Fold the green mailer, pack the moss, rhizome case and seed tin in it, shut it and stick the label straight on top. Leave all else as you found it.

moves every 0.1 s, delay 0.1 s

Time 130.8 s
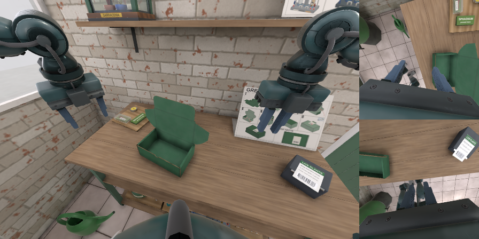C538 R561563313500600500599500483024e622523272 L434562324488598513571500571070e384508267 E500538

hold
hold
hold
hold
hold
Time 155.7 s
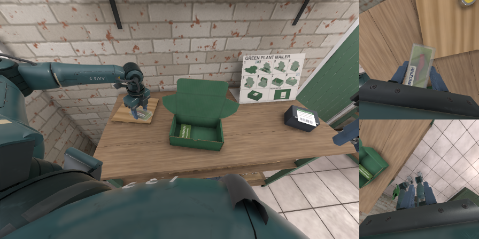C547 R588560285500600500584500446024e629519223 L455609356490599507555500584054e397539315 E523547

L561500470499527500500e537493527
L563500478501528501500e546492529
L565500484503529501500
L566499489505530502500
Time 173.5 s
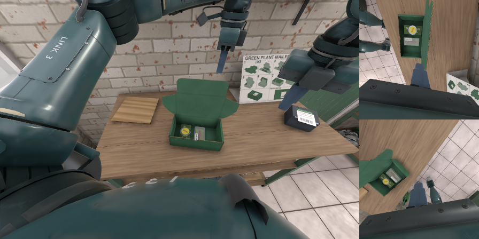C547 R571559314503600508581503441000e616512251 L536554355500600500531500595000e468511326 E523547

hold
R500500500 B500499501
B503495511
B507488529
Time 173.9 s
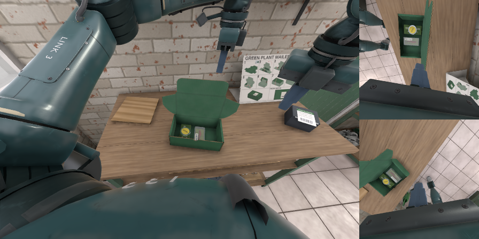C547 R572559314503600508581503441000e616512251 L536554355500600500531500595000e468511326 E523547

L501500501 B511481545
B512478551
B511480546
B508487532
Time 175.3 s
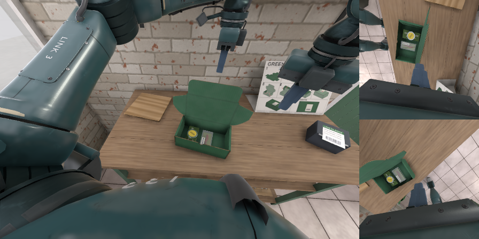C547 R571559314503600508581503441000e616512251 L536554355500600500531500595000e468511326 E523547

E445504
E440504
E456503
hold
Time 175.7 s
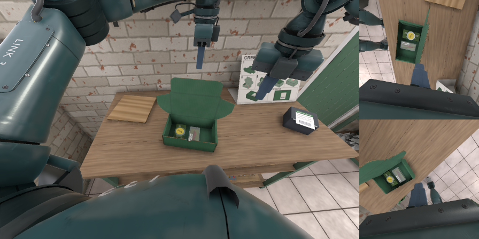C547 R556559325501600508590503456000e611512271 L514553360500600500514500599000e452511319 E512548

hold
hold
hold
hold
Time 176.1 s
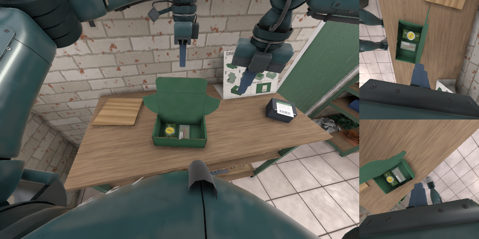C548 R548559330500600508593503464000e607511280 L504553361500600500506500600000e445511315 E508548

hold
R494520500499512504500 L500503501499500500500
R488541501498524508500 L500506501497500500500
R486551501498529510500 L500507502497500500500
R485549502498529511500 L500507502497500500500
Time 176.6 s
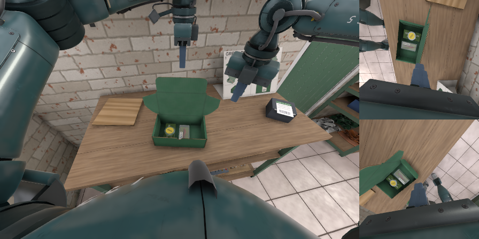C548 R545570330495600507583508444000e608515282 L504555361500600498506502600000e446512315 E508548

R485548501498529511500e503519505 L500506501497500501500
R485548501498529510500 L500506501497500501500
R485548502498529510500 L500506502497500500500
R485548502498529510500 L500507502497500500500
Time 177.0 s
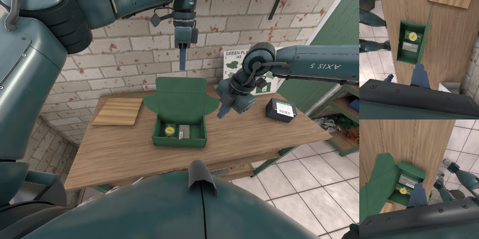C548 R538591331483598509550516415000e609524284 L504557362500600493506507600000e448514316 E508548

R486548502498529510500 L500507502497500500500
R488547502498527510500 L500507502497500500500
R492536501499518507500e497516505 L500506501497500500500
R496525501e497509504 L500506501497500501500
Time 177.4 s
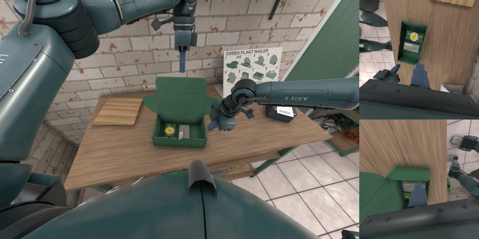C548 R533611331474596514511517402000e609534287 L503560362500599489506511599000e450516317 E508548

R499518501 L500507501497500501500
R500516500500500500500 L500508501497500500500
R500510500 L500511495
L499514486
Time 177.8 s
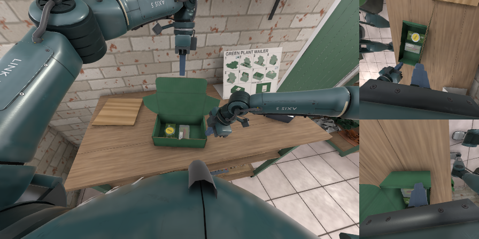C548 R532618332473595515507518402000e608539289 L503564363499599484506516599000e452519318 E508548

L498515474502500500500
L498517464505500500500
L498521458506500500500
L498528462505500500500
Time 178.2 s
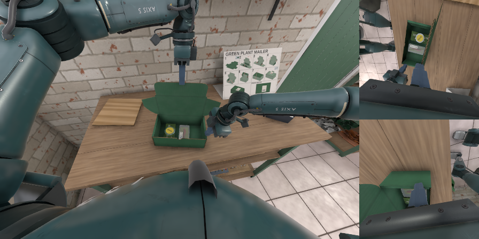C548 R532619332473595516507519402000e608539289 L503567351500600490506510599000e441518318 E508548

L498535470505500500500
R501503500499500500500 L499540480505501500500
L499536488504501500500e493507501
L500528495503500500500
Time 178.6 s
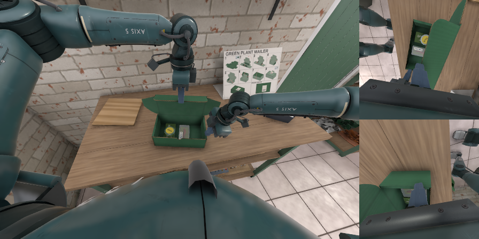C548 R532618332473595516507518402000e608539289 L502579338500600498506502600000e431518317 E508548

L500524502
L500522507
L500519510
L500513508
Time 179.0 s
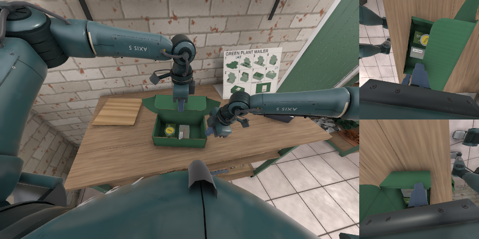C548 R532618332473595516507518402000e608539289 L502589339500600500506500600000e431522318 E508548

L500505504
L495486495
R500501500500500499510 L488466487500499500512
R504486501499502499508 L473466490499493498500
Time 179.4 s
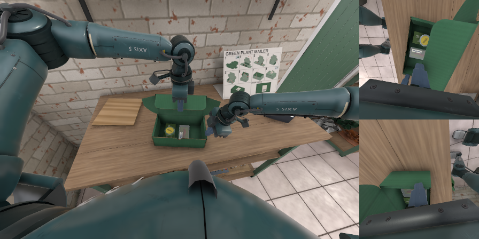C548 R532618332473595516507518402000e608539289 L501586338500600500506500600000e430522318 E508548

R509466501497506500517 L458479501498485495522
R516453503495510500500 L450491509497480494500e450501481
R521451505493514500518 L448496513497479493516e451505478
R524454509491516500500 L448499515498480494500e454510477
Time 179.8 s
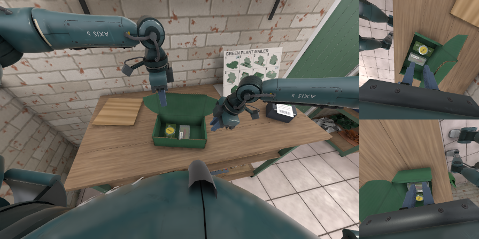C548 R537604333475596514496513401021e611533285 L483578339507600498484503599028e413519311 E508548

R525457513491518500512 L448501517498479494514e458512476
R523467520491522501500 L452503524497477495500e470511481
R519479528491526501509 L459505533496475496510e485510491
R517489536490528500500 L467508542495475498500e499507501
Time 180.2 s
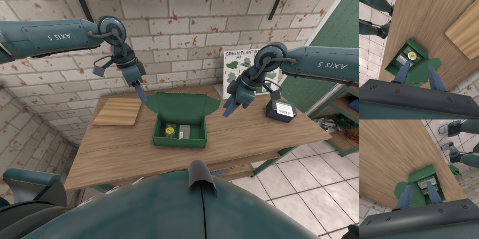C548 R547587340476597508467500406042e613526282 L462578348517599499453509588051e396523302 E508548

R516494541491529500508 L474511548495474498508e510506510
R516497543491530500500 L478515549496474499500
R516497543491529500508 L480520545496476499500
R514502540492528500500 L487533531497484500500
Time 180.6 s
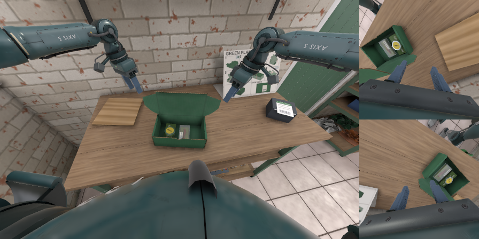C548 R554585356478598504430487429059e605525288 L451583368520598498424517563062e398527304 E508548

R512510536493526500500 L494546515499493500500
R509526524495517500500 L499537504
R505540512 L500515501
R502534504 L501501500
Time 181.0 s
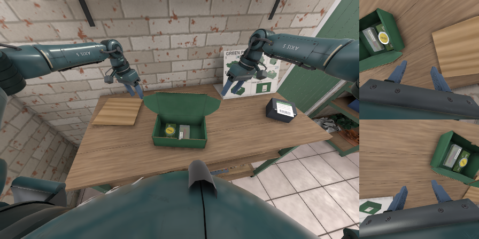C548 R558592369479598500413481455062e594530297 L448598374521598498418519554062e403534309 E508548

R501515501
L500500500
hold
hold
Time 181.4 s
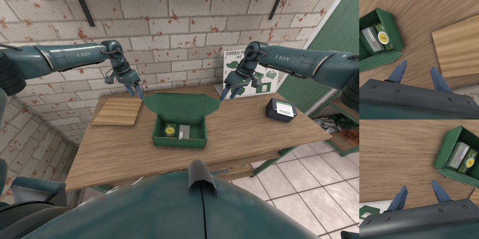C548 R558598369479598501413482455062e593535298 L448598374521598499418518555062e403534309 E508548

hold
hold
R500499499
hold
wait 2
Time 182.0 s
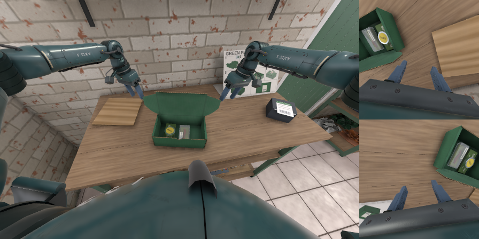C548 R559598369479598501413482455062e593534298 L449598374521598499418518555062e403534309 E508548

R498500492500501500500 L505499495
R495501484e514490490 L509498490500501500500
R495500480500501500500 L508498485
R496500481500501500500 L504499483
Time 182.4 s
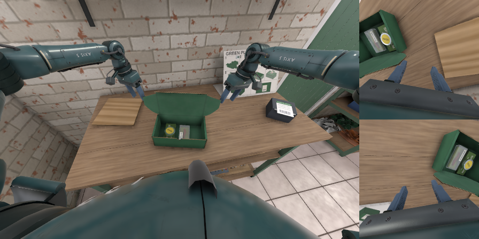C548 R557598365479598501412482456062e596533296 L451598371521598498419518556062e402534308 E508548

R495501482500502502500 L502501482500498498500
R493501482499504504500 L503502482499496496500
R491501481499505505500 L506502480498496495500
R488501481499504506500 L509502479498496494500
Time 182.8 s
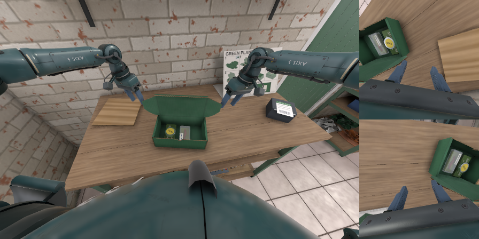C548 R556599357477597502411479459062e602531292 L451598364523597499417521553061e396533304 E508548

R485502482499502508500 L512502480499497492500
R484502485500500510500 L514503483499500491500
R482502490503494511500 L516503488501506489500
R481502495506487512500 L517503492504513488500e494507495
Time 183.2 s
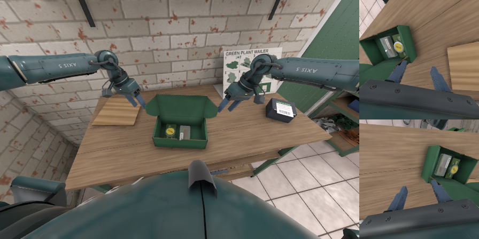C548 R551600350466594502413469460062e608532287 L456599356534594498420530551062e391535300 E508548

R483503501510480512500 L516503498508520487500e497510498
R485503506515474513500 L516504503512526485500e499513500
R484502508518472513500 L517503506515528485500
R483500508519473513500 L518500506517528485500
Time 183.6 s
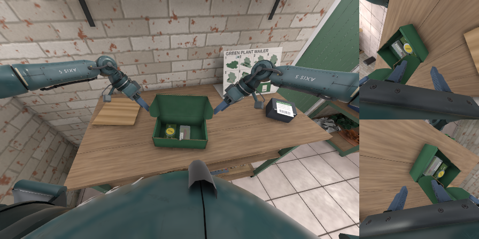C548 R544600351448586504437465430062e611539286 L463600356552585496447535577062e389539299 E508548

R482498507520474512500 L519498504519527486500
R483496507521475511500 L518497504519525487500
R486495505520478508500 L515496503518522489500
R489496504516483505500 L511496502515517492500
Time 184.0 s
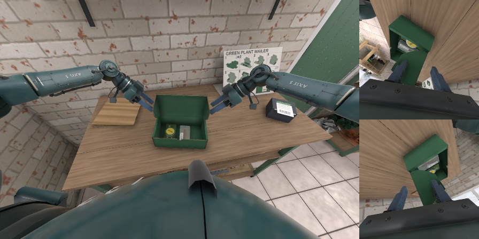C548 R537599354433574505474482405062e610548287 L470599357566575495487518598062e390545300 E508548

R492497502511489503500 L507497501511511495500
R495498502506494502500 L505498501506506497500
R498500501503497501500 L503500501503503499500
R499500500 L502500500
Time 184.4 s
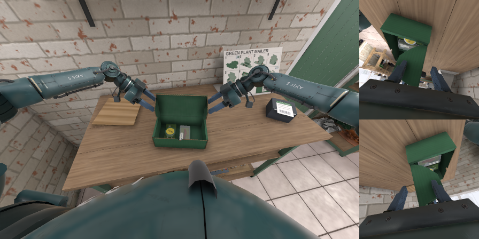C548 R534598355430571505489496401062e609551287 L473598358571571495503504600062e391548300 E508548

hold
hold
hold
R493500501502498502500 L509499499502501498500
R486499502504496504490 L517499498503503496490
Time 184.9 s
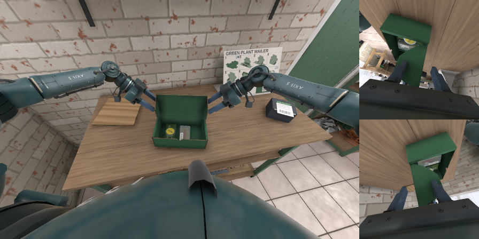C548 R534598355430571505490496401062e609552287 L473598358570571495503504600062e391548300 E508548

R482499503503496504500e492501506 L520499498503503496500
R483500503502499503476e492500507 L517500500501501497481
R488500504 L512500502
R494500504500500500479 L507501504500499499480
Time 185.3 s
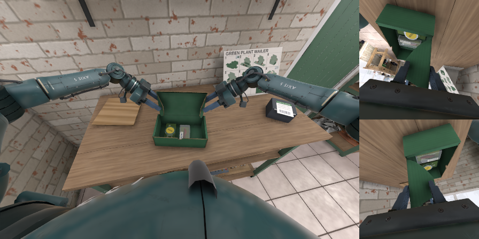C548 R527598356426567504494500400044e606553289 L480597357574568495507500600044e393550302 E508548

R498500505 L504501505
R499500506500500500480 L501501505500500500490
R500500505 L500500505500500500490
R500500504 L500500505500500500490
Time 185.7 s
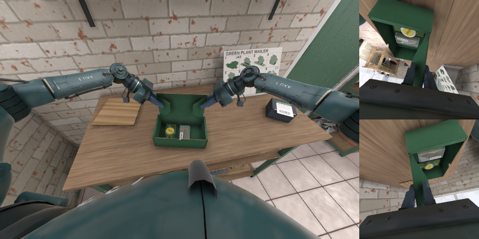C548 R526598358426567504494500400015e604553291 L482598359574567496506500600020e395550303 E508548

hold
hold
hold
R500501500500500500495 L500500500500500500495
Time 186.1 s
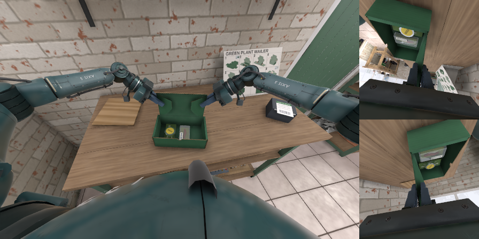C548 R526598359426567504494500400010e603553291 L482598361574567495506500600010e396551304 E508548

R500501500500500500495 L500500500500500500495
R500501500500500500495
hold
hold
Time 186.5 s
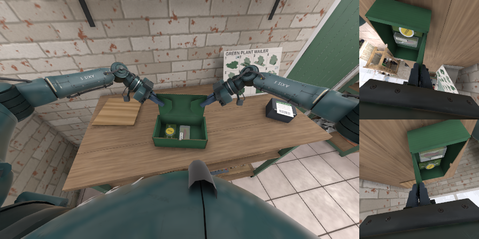C548 R526598359426567504495500400005e603553292 L482598360574567495507500600006e396551304 E508548

hold
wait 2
R500500499500501500510 L499500499500499500508
R501500498500501500523 L499500498500499500522
R501500497 L498500497
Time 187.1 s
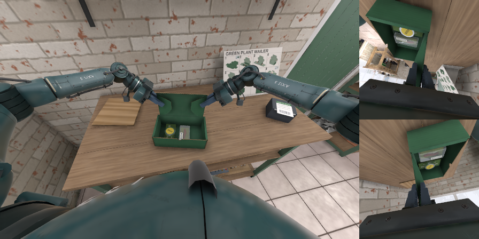C548 R526598358426567504495500400014e603553291 L482598360574567495506500600017e396551304 E508548

R502500497500501500525 L497500497500500500521
R509500496500501498500 L490500497500500502500
R519499494500500496516 L481499496500500505515
R529496494500500492500 L471496498500499509500
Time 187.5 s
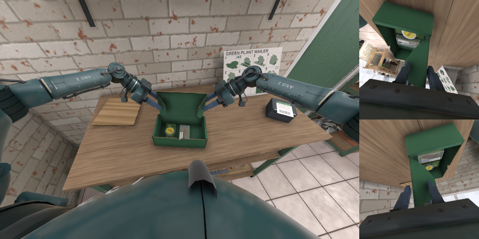C548 R529598357427569504494500400047e605553290 L479598359573568496506500600047e394550302 E508548

R532493496498502489492 L469489500501500512503
R524498501493511490500e505489498 L480475501500500516500e500474501
R513506504488522492483e503487499 L495461501500500518500e510465509
R508510506486527494500e499487501 L503453502500501519500e519463514
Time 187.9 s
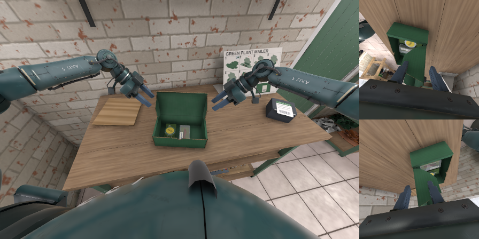C548 R540597356438578506483494402039e610548287 L469590359558581496506501600055e391543300 E508548

R508509507485528495491e498487502 L506453501499501520504e525466516
R507509506485528495500 L514457501499501520500e534467519
R507509506486529494491 L525465501499501520500e543469521
R508510505486529494500 L536479500498501517500e550474521
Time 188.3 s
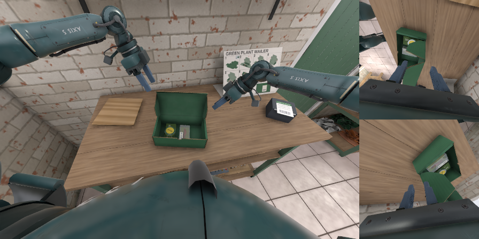C548 R543601359449585513444478420021e609542288 L473571359533594494507503600059e401528307 E508548

R508510505485528495492 L544490499498500514500
R508510506485528495500 L548497498498500512500
R508509505486528495491 L548497498499500511500
R507508504487526495500 L543498498499501510500
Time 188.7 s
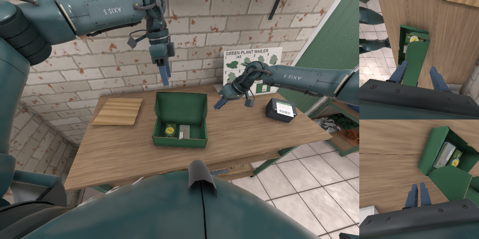C548 R546605361461591513416470455004e606538290 L492567358512599491506508599059e424520315 E508548

R506507503489522496500 L536498499499501509500
R503504502492515497500 L525499499499500507500
R502502501495509498500 L515500499
R501501501498505499500 L507500500500500501500
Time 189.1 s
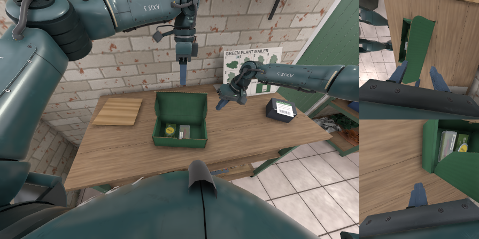C548 R548607362469594509406470485000e601536293 L505566358500599490506510599059e445518318 E508548

hold
hold
hold
L500517502497500500500
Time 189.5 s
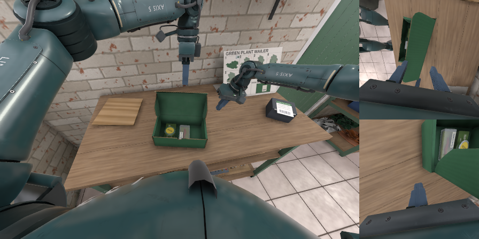C548 R549608362469595509405471488000e601536294 L507566358500599489506511599059e448518318 E508548

L500533502495501501497
R500501500 L500537497495501501500
L499529491497500500500
L498522485
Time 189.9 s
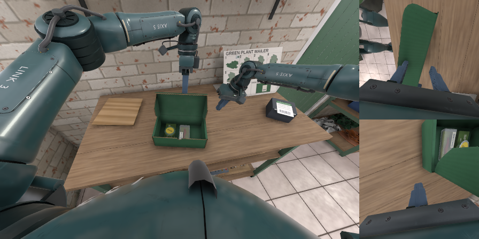C548 R548608362469595509405471488000e601536293 L507578357499599483507517598056e449524319 E508548

L498520482
L498518479504500500500e481496499
R497502501499501500500 L498517476508501500500
R480508505494505500500 L498516475510501499500
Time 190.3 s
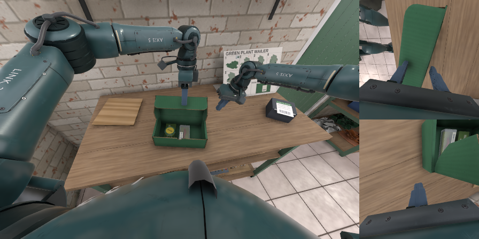C548 R549608362469595509405471488000e601536294 L506585350499599485506515599056e442526320 E508548

R461516509490509501500 L499519476511500499503
R451520510489509501500 L499521480512500499500
R451520508491507500500 L499522483514500499500
R450519505494504500500 L499521488515500499500
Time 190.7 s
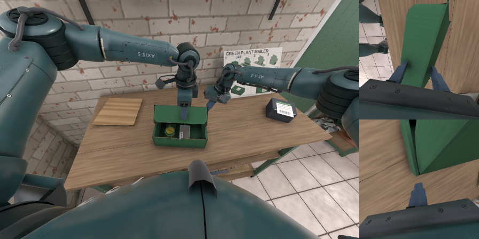C548 R533615365469595500405469503000e587541301 L505594339500600504506496600059e435523318 E508548

R452519502497501500500 L500519494516500499491
R464515497498500500500 L500516500516500499500
R479509494 L501513503516501499485
R492503496 L501513503512501499500
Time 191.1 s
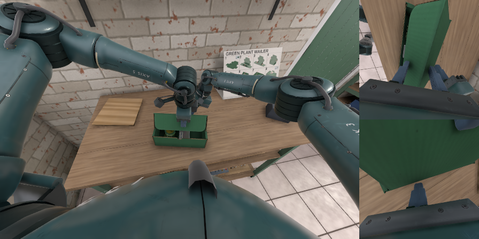C548 R515622365469595495405470507000e569548306 L505601337502596527506473596047e434522318 E508548

R497501498 L501514501507500500500
L500516500501500500500
L499516498497500501507
L499516497495500501500
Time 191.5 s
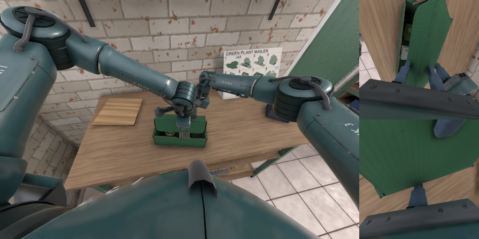C548 R514622365469595496405469507000e569548306 L505606337503594535506465594045e436523319 E508548

L499516496494500501512
L499513496493500501500
L499511496493500501497e502504501
Le502503501
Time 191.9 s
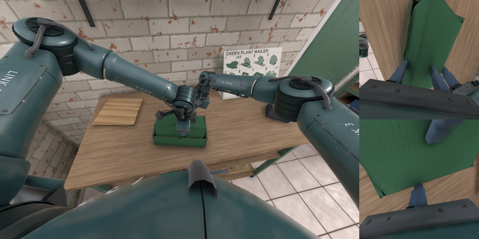C548 R514622365469595496405469507000e569548306 L505612334502596527506473596058e436526320 E508548

hold
hold
hold
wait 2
L499506495496500501520
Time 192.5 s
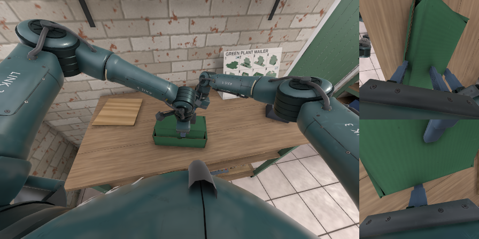C548 R514622364469595496405469507000e569548306 L505613334502597525506475597056e436527320 E508548

L498511489493500501526
L499513489494500501500
L499511493496500501500
L500510497
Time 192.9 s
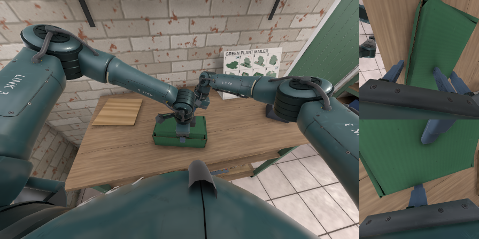C548 R514622364469595495405469507000e569548306 L505616331502598520507480598076e436530320 E508548

L500510498
L500509499
L500507499
L500505500
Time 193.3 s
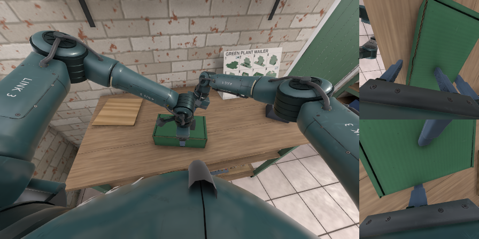C548 R514622364469595495405469506000e569548306 L505620330501598518507482598082e437532321 E508548

hold
hold
R513488505503494495510 L494483503498497499496
R527476509507489489509 L487467508497493497483
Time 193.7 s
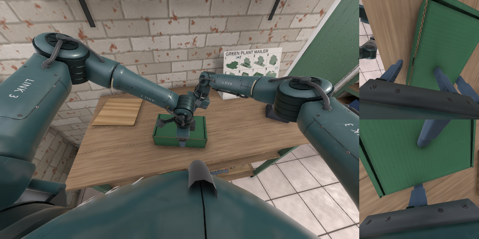C548 R514622364469595495405469506000e569548306 L505621330501598518507482598082e437533321 E508548

R536466506510486486500 L474467517495486495500
R541467500511485484500e522460493 L463480523493479494479e458493489
R546470500510485485500 L458487527492476493500
R550477501508487487500 L457488527492476492483
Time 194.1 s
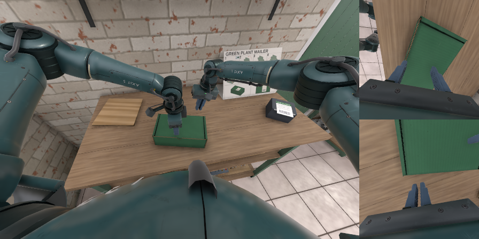C548 R527610366488599504402488485008e575535305 L495609336504599512487489599056e423528317 E508548

R553484502507489489500 L457488527493477492500
R554490503507491490505 L458488527493477493483
R554493503506492491500 L458488527492477493500
R554493504505491491500 L458488527492476493483
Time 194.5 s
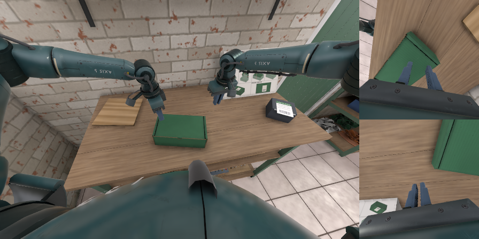C548 R549602367503599515405508468010e587526299 L477604347513599504453503588031e406529310 E508548

R554493504506491491497 L458489527493476493500
R554493504506492491500e523492484 L459488528493477493482
R554493504506492491500e525497483 L459487528492477493500e490502491
R553493504506491491500e527504482 L461488526493478493500e493501494
